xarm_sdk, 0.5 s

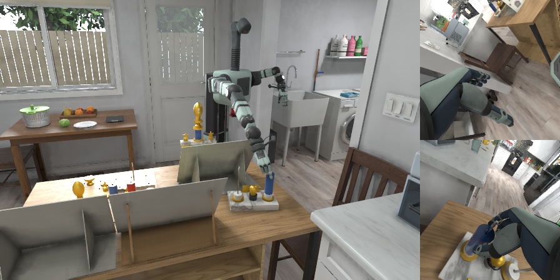R 664 -524 938, 27 22 -94, 64 -77 1, 33, tips 12 8 104, 13 71 105, 5 36 59, -8 35 51. L 218 401 1048, 0 1 -100, -77 64 0, 81, tips 13 10 103, 18 -89 104, 3 -90 105, -11 -90 102. Base. Camera 1197 -1529 1507, -63 70 -34, 74 67 1
right.set_servo_cartesian([664.3, -523.9, 937.8, 179.5, -20.4, 40.2])
right.set_gripper_position(350)
right.move_thumb(12.5, 7.8, 104.1)
right.move_index(12.6, 71.2, 105.3)
right.move_middle(5.4, 36.1, 59.3)
right.move_ring(-8.1, 34.6, 51.0)
left.set_servo_cartesian([217.8, 400.6, 1047.8, 179.9, 0.6, -129.6])
left.set_gripper_position(850)
left.move_thumb(12.6, 10.3, 103.3)
left.move_index(17.7, -89.0, 104.3)
left.move_middle(3.4, -89.5, 105.3)
left.move_ring(-10.6, -90.1, 102.1)
base.move(0.0, 0.0, 0.0)

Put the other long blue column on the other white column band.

right.set_servo_cartesian([643.1, -544.0, 979.3, 179.6, -20.3, 39.2])
right.set_gripper_position(354)
right.move_thumb(12.6, 7.7, 104.1)
right.move_index(12.6, 71.7, 105.3)
right.move_middle(5.4, 36.1, 61.7)
right.move_ring(-8.2, 34.0, 55.0)
base.move(0.0, -0.1, 0.0)
